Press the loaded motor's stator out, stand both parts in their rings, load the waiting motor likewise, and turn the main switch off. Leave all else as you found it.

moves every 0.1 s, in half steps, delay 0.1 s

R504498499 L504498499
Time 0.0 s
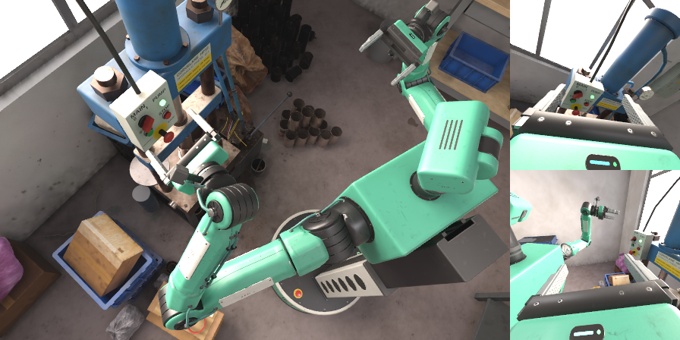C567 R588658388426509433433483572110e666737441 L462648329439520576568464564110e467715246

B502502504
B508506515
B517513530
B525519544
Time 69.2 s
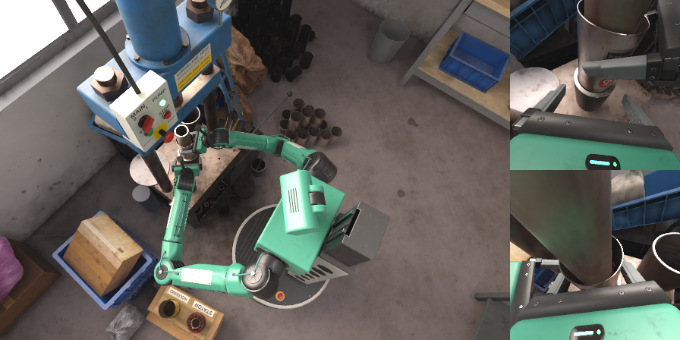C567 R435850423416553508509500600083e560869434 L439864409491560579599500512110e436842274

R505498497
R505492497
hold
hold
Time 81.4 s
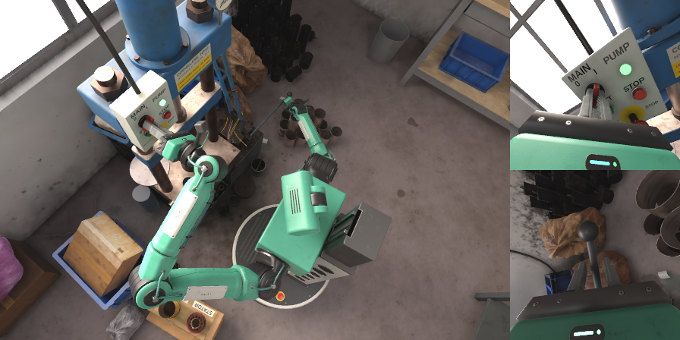C567 R571921543464558574553577466043e619879415 L436691359419500559542571557010e441738258

R504490490 L502500498509500495500
R510480475 L502500498525500482500
R521466457 L504500499546500467500
R530450438 L504500499566500454500
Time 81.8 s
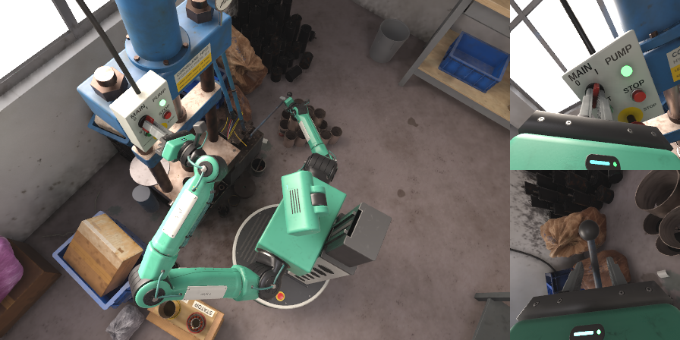C567 R572919540464557574554577466045e622880410 L436691359419501559548560565010e440740260

R533444432 L504500499577500445500
R530448436 L504500499584500440500
R524458449 L506500499587500439500
R516470464 L506500499587500439500
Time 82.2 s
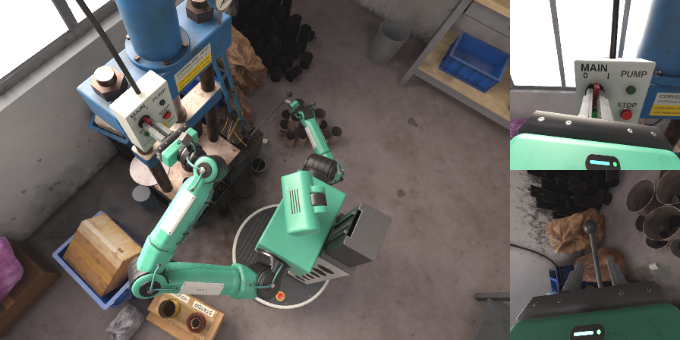C567 R578909528464557574554577466045e629881400 L436691359419501559559505580010e437744265

R509482479 L506500501584498442500
L508498501577498447500
L508498501557498462500
L508498501527498482500
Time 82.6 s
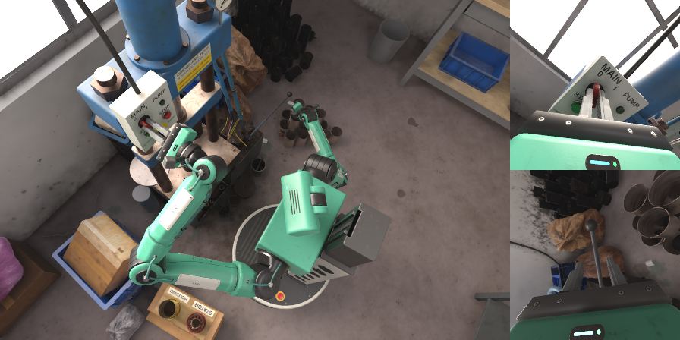C567 R580905523464557574554577466045e632881395 L436691358420501559543432560010e434752276

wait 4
R502500500
hold
R502500500
hold
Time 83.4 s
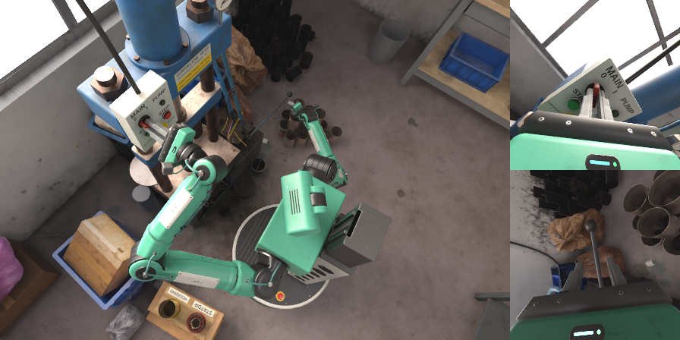C567 R581905523464557574554577466045e632881395 L436691358420501559541429557010e434753276

hold
L508498501505498497530
hold
hold
L501498496
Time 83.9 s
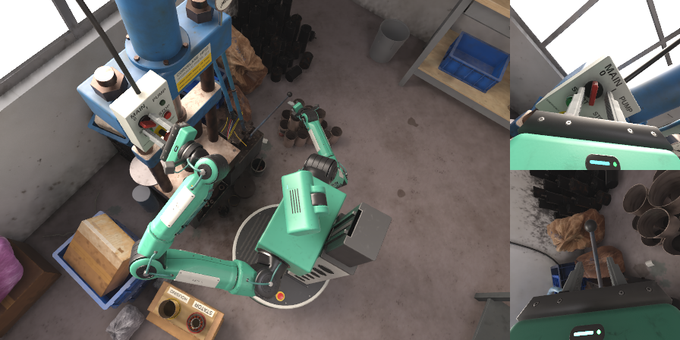C567 R581906523464557574553577466045e632881395 L437691359419501559540428556040e434752277

L503498492502500500500
L517498482
L535498471
L558498454
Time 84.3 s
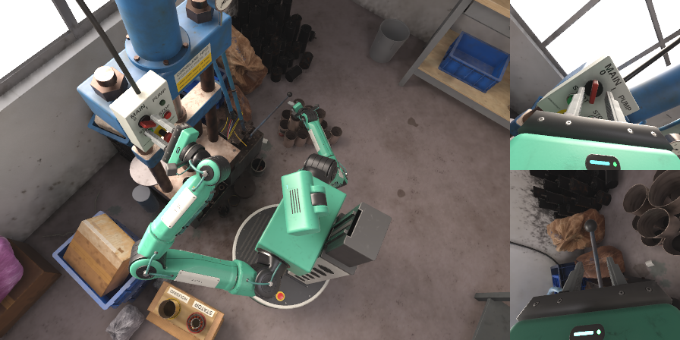C567 R581906523464557574553577466045e632881395 L439691357419500559540427555040e434752277

L574500443e516460462
L572500442e524446437
L563500447e527446431
L544502462e525456443
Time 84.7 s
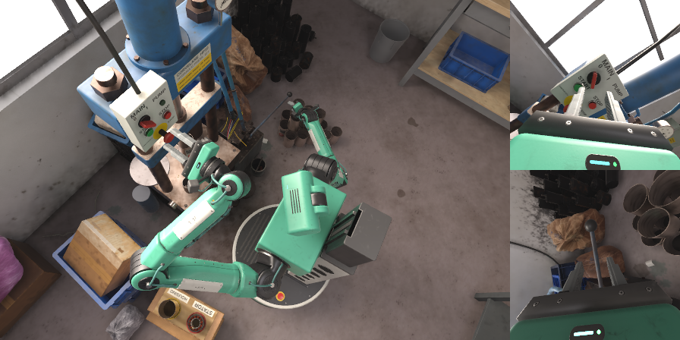C567 R581906523464557574553577466045e632881395 L455691346419499559541427555040e439742266

L530500474e521468457
L514500486e512484476
hold
hold
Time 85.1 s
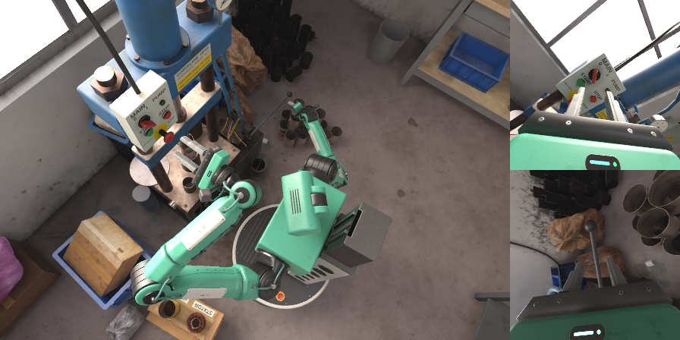C567 R581906523464557574553577466045e632881395 L459691343419500559541427555040e442737260

hold
hold
hold
hold
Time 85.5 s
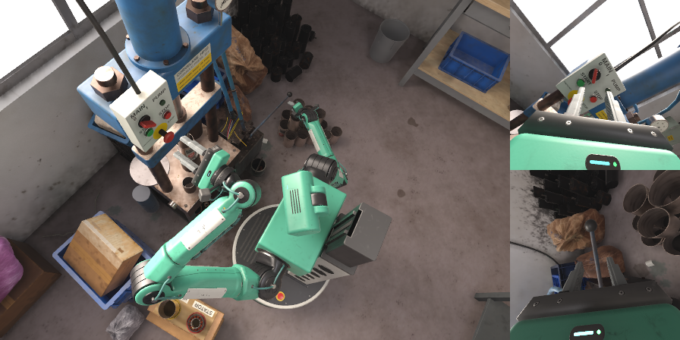C567 R581906523464557574553577466045e632881395 L459691343419500559541427555040e442737260

hold
hold
hold
hold
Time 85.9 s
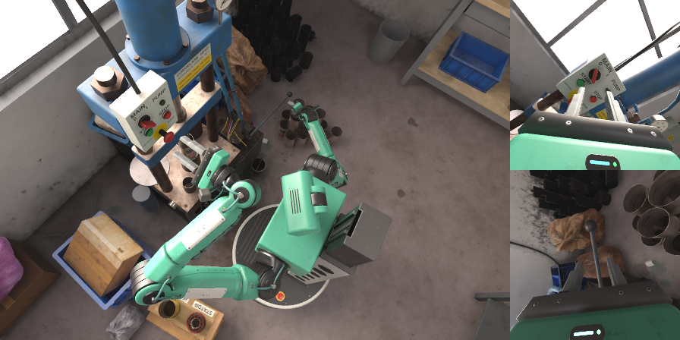C567 R581906523464557574553577466045e632881395 L459691343419500559541427555040e442737260

done
